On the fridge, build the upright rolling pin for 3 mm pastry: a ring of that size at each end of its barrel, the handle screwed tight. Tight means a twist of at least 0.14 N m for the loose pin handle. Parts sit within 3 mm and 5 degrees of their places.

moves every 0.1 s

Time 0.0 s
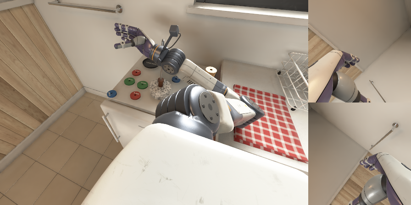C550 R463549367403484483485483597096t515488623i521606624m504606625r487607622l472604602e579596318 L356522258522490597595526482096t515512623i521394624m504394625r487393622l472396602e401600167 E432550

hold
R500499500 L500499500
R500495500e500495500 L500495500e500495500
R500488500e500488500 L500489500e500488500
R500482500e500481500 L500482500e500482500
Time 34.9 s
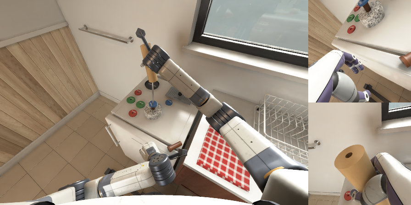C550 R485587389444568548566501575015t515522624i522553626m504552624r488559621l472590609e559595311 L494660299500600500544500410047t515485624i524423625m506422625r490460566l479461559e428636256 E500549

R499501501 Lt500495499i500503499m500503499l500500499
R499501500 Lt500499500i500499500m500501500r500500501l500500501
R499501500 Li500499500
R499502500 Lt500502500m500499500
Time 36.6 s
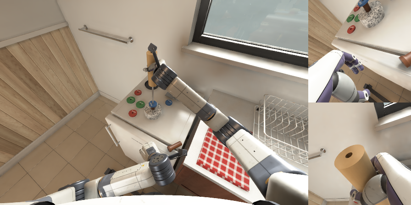C550 R489592386434550556566502575015t515522624i522553626m504552624r488559621l472590609e567607302 L494661299500600500544500410044t515483624i524424625m506424625r490460566l479461560e428636256 E500549

R500530499501500501500e505514487
R500541500e504516485
R500550500e503518482
R501555499e502518481
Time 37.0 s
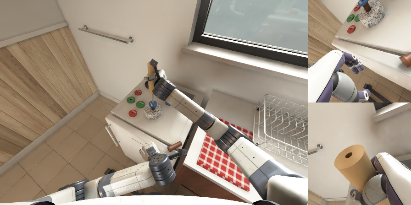C550 R489607386433549557566502575015t515522624i522553626m504552624r488559621l472590609e569613296 L494660299500600500544500410044t515483624i524424625m506424625r490460566l479461560e428636256 E500549

R501554499e501517482
R500549499e499515484
R500544500e497512486
R499532500e497508490
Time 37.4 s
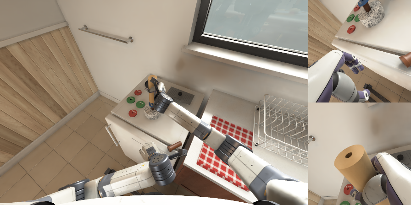C550 R489625386433549557566502575015t515522624i522553626m504552624r488559621l472590609e569619290 L494660299500600500544500410044t515483624i524424625m506424625r490460566l479461560e428636256 E500549

R500522499e498505494
R500510499
hold
hold
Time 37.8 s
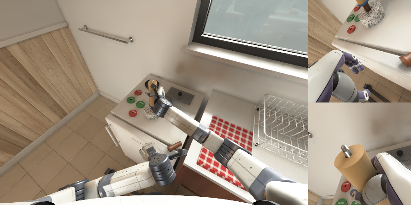C550 R489633386433548557566502575015t515522624i522553626m504552624r488559621l472590609e568620288 L494661299500600500544500410044t515483624i524424625m506424625r490460566l479461560e428636256 E500549

hold
R500501500t502510499i499491497 L490500500
Rt501503500i500497499r500499500 L480500500e483500488
R500501500t500499500i500501500m500501500r500501500l500501500 L468500500e476501476
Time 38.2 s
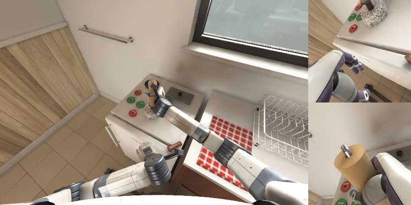C550 R489633386433549557566502575017t516521624i522554626m504552624r488559621l472590609e568620288 L491661299500600500544500410044t515483624i524424625m506424625r490460566l479461560e425636254 E500549

Rt500498500i500504500m500504500r500504500l500503499 L463500500e475501467
Rt500496499i500507500m500506500r500504500l500504499 L466500500e478499468
Rt500483500i501530499m500525501r500516500l499511495 L475500500e485498474
Rt500480501i499530499r500522500l500510496 L486500500e493499485
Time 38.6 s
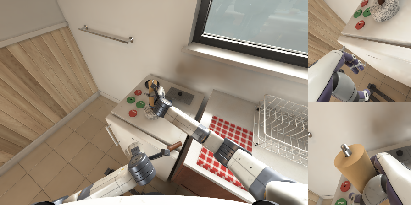C550 R489634386434549557566502575045t515510624i522573627m504568625r488570621l472596606e568620288 L478661299500600500544500410044t515483624i524424625m506424625r490460566l479461560e417636243 E500549

Rt500487501i499521499r500518500
Rt500499500i499506499m500512500r500510500l500504498
Rt500507500l500499500
Rl500496502
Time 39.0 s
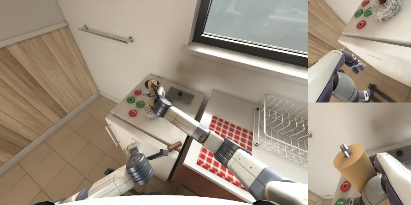C550 R489633386433549557566502575063t516506624i521585625m504584625r488585622l472600604e568620288 L477660299500600500544500410044t515483624i524424625m506424625r490460566l479461560e416636241 E500549

Rl500495503
Rl500494503
Rl500492503
Rl500493503
